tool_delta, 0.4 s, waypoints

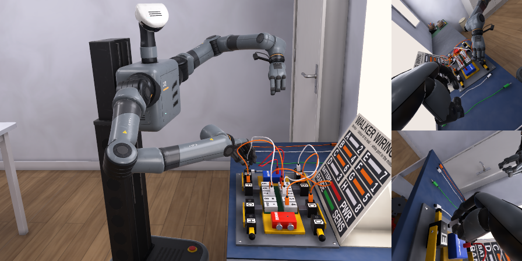R 169 544 1288, 51 86 2, 42 -27 87, 0, tips 15 43 121, 25 62 125, 6 53 124, -13 52 121. L 318 336 1526, 1 100 -1, 8 1 100, 7, tips 17 -30 108, 25 -62 108, 6 -44 75, -13 -40 66. Base. Camera 623, -1 30 95, 100 5 0

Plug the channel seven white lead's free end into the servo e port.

R499500500t506524488i498478491m500494497r500500500 L502547656499501503501t500500500i500499500m500500500r500500500 B500500500
